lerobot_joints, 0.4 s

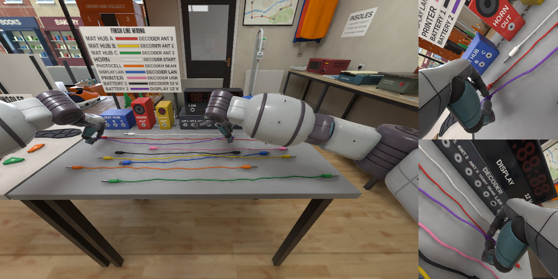R joints 120 32 -81 104 39 -99 59, 831 -100 37, 7 -37 -92, 100 -2 9, 0, tips 24 44 133, 27 72 135, 8 55 80. L joints 121 71 -83 101 48 -67 33, 822 537 37, 7 37 -93, -100 -4 -9, 0, tips 24 -44 133, 27 -72 135, 9 -55 80. Torso joints 278. Base. Head 0 33. Camera 268 0 397, 84 0 -55, 0 -100 0
{"right_j1.pos": 119.7, "right_j2.pos": 32.4, "right_j3.pos": -81.0, "right_j4.pos": 103.9, "right_j5.pos": 38.8, "right_j6.pos": -99.0, "right_j7.pos": 58.7, "right_grip.pos": 0, "right_thumb_x.pos": 23.9, "right_thumb_y.pos": 43.6, "right_thumb_z.pos": 133.0, "right_index_x.pos": 26.9, "right_index_y.pos": 72.3, "right_index_z.pos": 135.2, "right_middle_x.pos": 8.4, "right_middle_y.pos": 54.5, "right_middle_z.pos": 79.9, "left_j1.pos": 121.3, "left_j2.pos": 71.2, "left_j3.pos": -83.1, "left_j4.pos": 100.5, "left_j5.pos": 48.3, "left_j6.pos": -67.5, "left_j7.pos": 32.6, "left_grip.pos": 0, "left_thumb_x.pos": 24.2, "left_thumb_y.pos": -43.6, "left_thumb_z.pos": 132.5, "left_index_x.pos": 26.9, "left_index_y.pos": -72.5, "left_index_z.pos": 135.0, "left_middle_x.pos": 8.9, "left_middle_y.pos": -54.7, "left_middle_z.pos": 80.0, "t1.pos": 277.9, "forward.pos": 0.0, "left.pos": 0.0, "turn_left.pos": 0.0, "pan.pos": 0.0, "tilt.pos": 33.1}

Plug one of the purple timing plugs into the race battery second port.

{"right_j1.pos": 125.5, "right_j2.pos": 34.6, "right_j3.pos": -77.8, "right_j4.pos": 106.3, "right_j5.pos": 44.9, "right_j6.pos": -103.1, "right_j7.pos": 55.7, "right_grip.pos": 0, "right_thumb_x.pos": 24.9, "right_thumb_y.pos": 46.8, "right_thumb_z.pos": 131.7, "right_index_x.pos": 27.9, "right_index_y.pos": 68.6, "right_index_z.pos": 133.6, "right_middle_x.pos": 8.4, "right_middle_y.pos": 56.0, "right_middle_z.pos": 78.5, "left_j1.pos": 128.9, "left_j2.pos": 70.0, "left_j3.pos": -81.9, "left_j4.pos": 104.4, "left_j5.pos": 52.7, "left_j6.pos": -77.0, "left_j7.pos": 31.7, "left_grip.pos": 0, "left_thumb_x.pos": 24.7, "left_thumb_y.pos": -46.7, "left_thumb_z.pos": 131.3, "left_index_x.pos": 27.9, "left_index_y.pos": -68.6, "left_index_z.pos": 133.7, "left_middle_x.pos": 9.0, "left_middle_y.pos": -56.1, "left_middle_z.pos": 78.5, "t1.pos": 277.2, "forward.pos": -0.1, "left.pos": 0.1, "turn_left.pos": 0.0, "pan.pos": 0.0, "tilt.pos": 33.1}
